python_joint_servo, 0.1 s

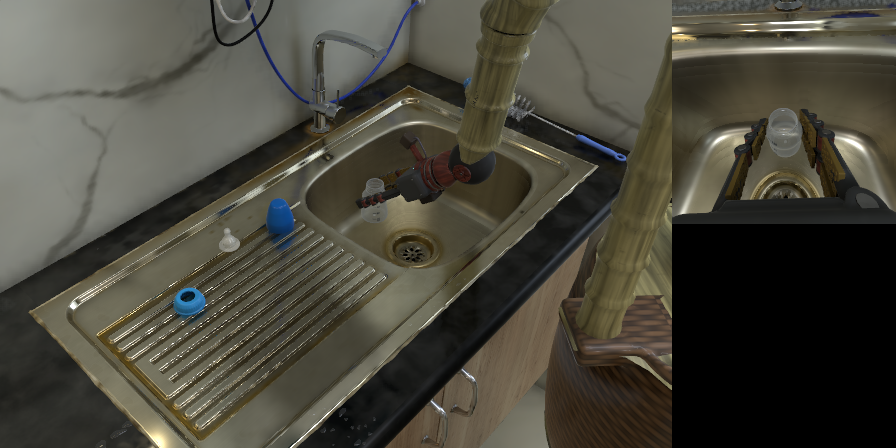R joints -28 46 49 76 155 43 5, 593 393 744, 49 59 -64, 76 -65 -1, 51. Torso joints 307. Camera -483 479 1611, 75 0 -66, -2 -100 -2
arm.servo_j([-0.492, 0.810, 0.862, 1.327, 2.703, 0.750, 0.089])
arm.gripper.move(0.051)
torso.move(0.307)

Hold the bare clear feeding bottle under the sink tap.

arm.servo_j([-0.497, 0.857, 0.862, 1.289, 2.716, 0.757, 0.080])
arm.gripper.move(0.036)
